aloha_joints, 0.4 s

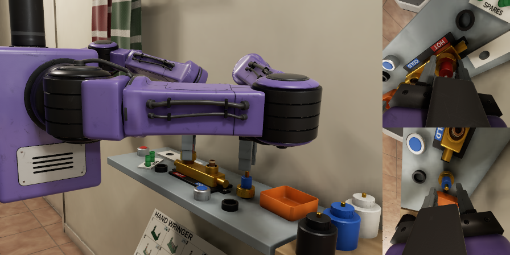R joints 90 45 94 104 -50 -116 -27, 491 -156 89, 0 0 -100, 82 58 0, 42. L joints 103 27 77 103 -50 -97 -119, 457 45 65, -1 0 -100, 67 74 0, 43. Torso joints 691. Base. Camera -95 -771 347, 55 81 -21, 83 -56 3
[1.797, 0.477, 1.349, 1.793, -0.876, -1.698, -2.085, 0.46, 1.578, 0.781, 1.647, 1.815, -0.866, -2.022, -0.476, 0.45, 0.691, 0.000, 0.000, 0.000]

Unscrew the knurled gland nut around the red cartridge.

[1.950, 0.433, 1.184, 1.796, -0.825, -1.539, -1.170, 0.35, 1.576, 0.781, 1.647, 1.814, -0.868, -2.021, -0.478, 0.45, 0.691, 0.000, 0.000, 0.000]
